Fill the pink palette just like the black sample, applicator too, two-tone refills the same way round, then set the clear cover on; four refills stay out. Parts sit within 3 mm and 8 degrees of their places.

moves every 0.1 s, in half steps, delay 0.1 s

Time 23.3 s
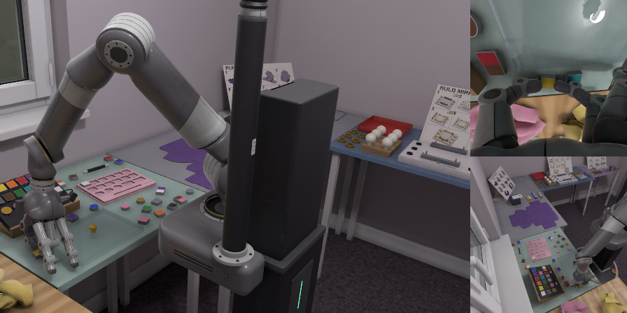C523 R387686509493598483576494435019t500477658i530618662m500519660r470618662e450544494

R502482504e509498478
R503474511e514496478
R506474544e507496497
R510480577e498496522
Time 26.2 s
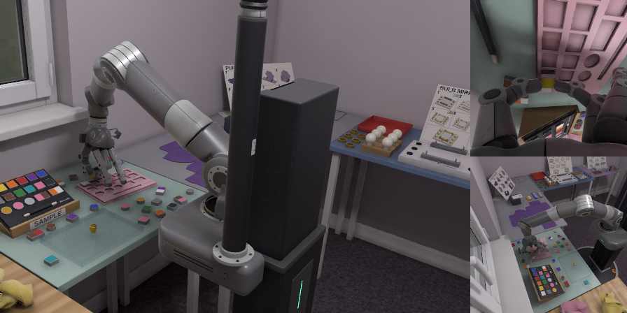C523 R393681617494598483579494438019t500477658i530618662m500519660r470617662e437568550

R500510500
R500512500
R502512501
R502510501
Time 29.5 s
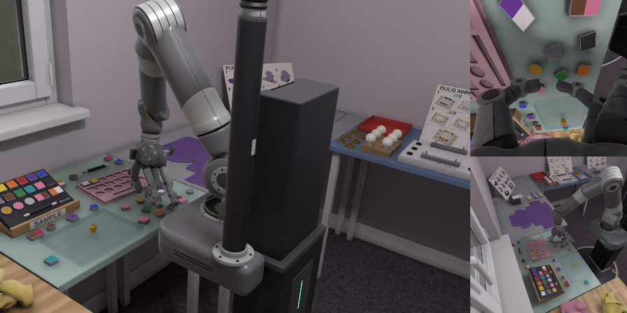C523 R442678584491598485570495428026t500474658i530625657m500524660r470624657e462537530

R569508451498508496500
R551508464
R530506479
R513504491
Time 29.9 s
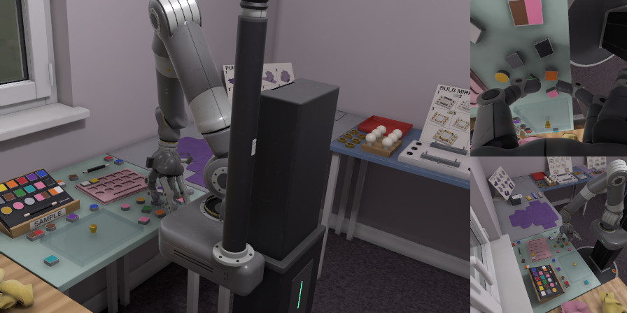C523 R457680573490598484565494424026t500474658i530625657m500524660r470624657e471532527

hold
R500500500500502500500
hold
hold
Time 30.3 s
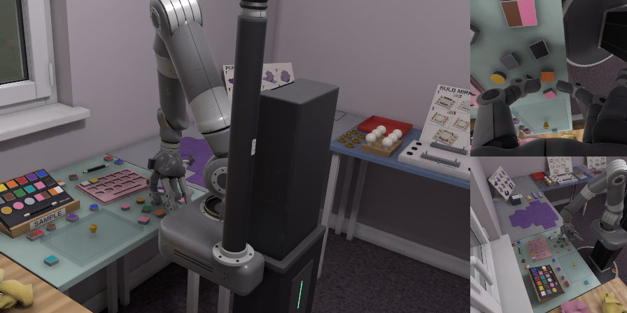C523 R458680572490598484565494424026t500474658i530625657m500524660r470624657e471532527

R500508500
R498516499
R497522498
R498522496
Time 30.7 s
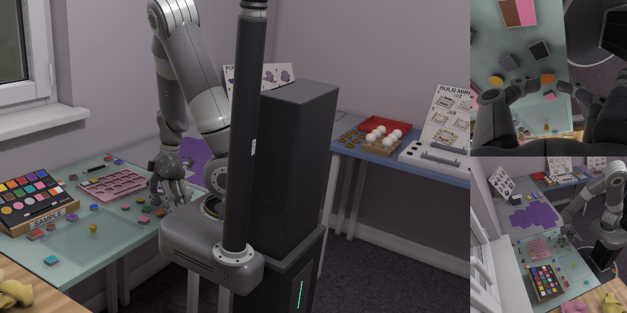C523 R458683572491598484565494424026t500474658i530625657m500524660r470624657e470532528

R498518496
R498512499
R500506500
hold
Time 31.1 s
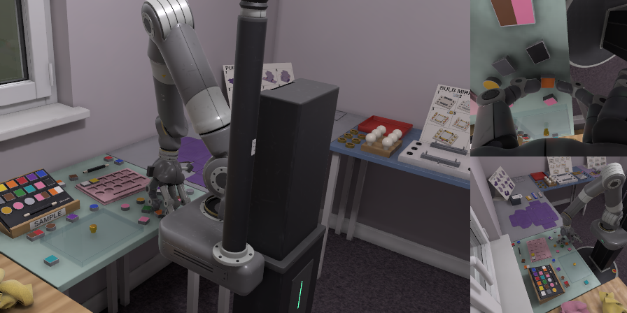C523 R457686571491598484565494424026t500474658i530625657m500524660r470624657e466535530

hold
Rt500505500m500495500
Rt500506500
Rm500495500
Rt500504500m500494500
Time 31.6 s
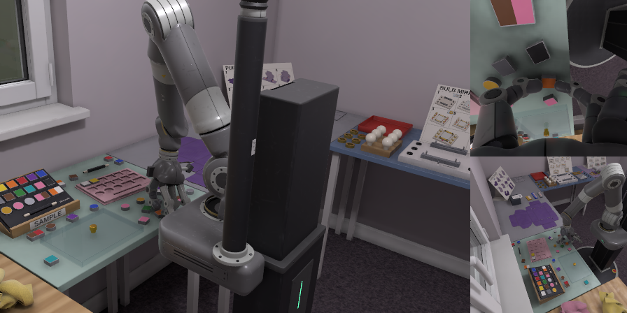C523 R457686571490598484565494424019t500478658i530625657m500521661r470624657e466535530

Rt500499499i500498501m500497498r500498502
Ri500497502r500496503
Ri500496504r500495504
Ri500496503m500499499r500496503
hold
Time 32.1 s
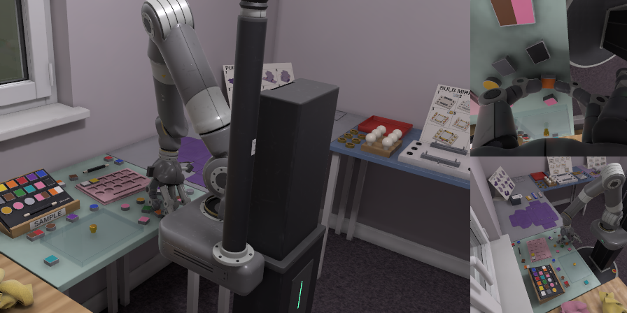C523 R457686571490598484565494424019t500476658i530622659m500519660r470621660e466535530

hold
R500498500t500501500i500500501m500499500r500499501
R500494500
R502484501r500499501
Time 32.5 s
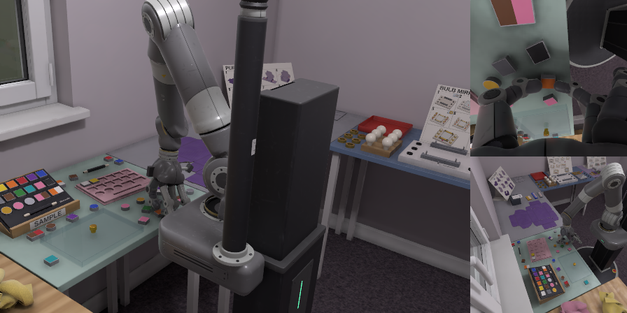C523 R457686571490598484565494424019t500477658i530620661m500519660r470619662e466535530

R499476506i500501499
R476476527500498500500t500501499
R449480548500494500500
R433488562499492497500e462524519
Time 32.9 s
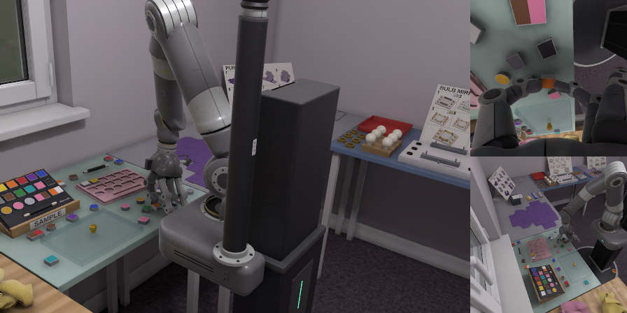C523 R454681575490598484566494425019t500477658i530618663m500519660r470618662e468533528

R427490568500492500500m500498499e455530526
R426492569500490500500t500501500e452534527
R424494568500490500500e453538530
R424496568501490503500e456542532
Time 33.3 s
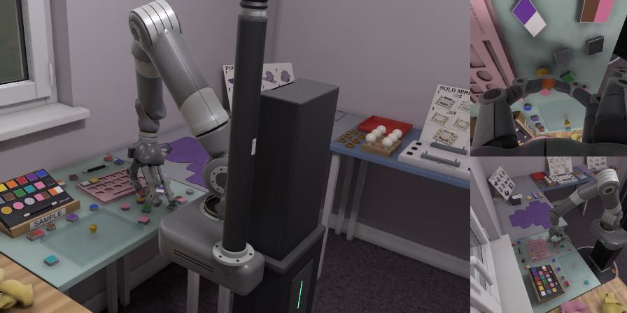C523 R438679590493598483571493430019t500477658i530618663m500519660r470618662e458540533

R424498568501490503500e460544534
R424500568502492501500
R421500569502492501500
R424502568501492503500
